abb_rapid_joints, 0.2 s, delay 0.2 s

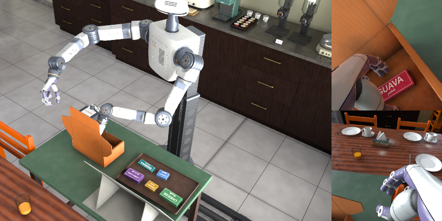R joints 82 34 -90 65 100 -37 26, 731 -119 263, -7 53 -85, 99 14 0, 26, tips 15 26 125, 24 67 125, 6 67 125, -10 40 66, -21 39 60. L joints 29 5 -46 77 -9 -76 64, 589 50 24, 0 0 -100, -95 -31 0, 69, tips 15 -5 124, 24 -88 125, 7 -88 125, -10 -41 65, -21 -39 59. Torso joints 805. Base. Camera 1167 1436 1445, -48 -62 -62, -82 57 7
T_ROB_R: MoveAbsJ [81.6,33.5,-90.3,64.5,100.4,-36.5,26.1], vmax, fine, tool0;
T_ROB_R: g_MoveTo 25.8;
T_ROB_R: Set_thumb [15.2,26.3,124.5];
T_ROB_R: Set_index [23.6,66.8,125.4];
T_ROB_R: Set_middle [6.0,67.2,125.4];
T_ROB_R: Set_ring [-9.7,40.4,66.2];
T_ROB_R: Set_little [-21.4,39.5,59.7];
T_ROB_L: MoveAbsJ [28.5,5.5,-45.8,77.4,-8.9,-76.5,63.6], vmax, fine, tool0;
T_ROB_L: g_MoveTo 68.5;
T_ROB_L: Set_thumb [15.1,-5.0,124.5];
T_ROB_L: Set_index [24.2,-88.5,125.3];
T_ROB_L: Set_middle [6.7,-88.5,125.1];
T_ROB_L: Set_ring [-9.7,-41.0,65.1];
T_ROB_L: Set_little [-21.3,-39.0,59.1];
Set_torso [805.2];
Set_base [0.0,0.0,0.0];

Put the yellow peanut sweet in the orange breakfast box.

T_ROB_R: g_MoveTo 26.0;
T_ROB_R: Set_thumb [15.1,26.1,124.5];
T_ROB_R: Set_index [23.7,66.7,125.6];
T_ROB_R: Set_middle [6.0,67.4,125.5];
T_ROB_R: Set_ring [-9.7,40.4,66.4];
T_ROB_R: Set_little [-21.0,39.6,59.9];
T_ROB_L: MoveAbsJ [31.0,6.7,-42.6,89.8,-6.1,-89.4,58.0], vmax, fine, tool0;
T_ROB_L: g_MoveTo 69.1;
T_ROB_L: Set_thumb [15.5,-4.2,124.3];
T_ROB_L: Set_index [24.2,-88.7,125.3];
T_ROB_L: Set_middle [6.7,-88.7,125.1];
T_ROB_L: Set_ring [-9.7,-39.9,65.8];
T_ROB_L: Set_little [-21.4,-39.3,58.8];
